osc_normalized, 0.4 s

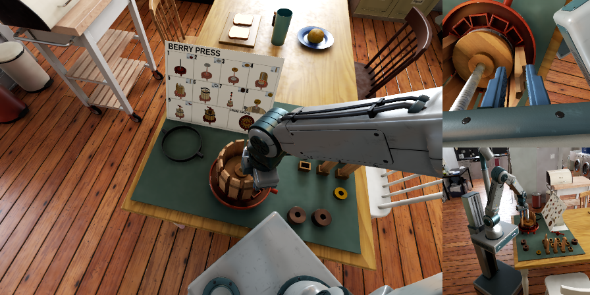R 164 308 220, 0 -1 -100, -50 -86 1, 24. Base. Head 52 61. Camera -37 202 763, 30 38 -87, 79 -61 0

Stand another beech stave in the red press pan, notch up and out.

[0.568, -0.166, -0.021, 0.023, 0.002, -0.188, 0.57, 0.000, 0.000, 0.000, 0.000, 0.000]
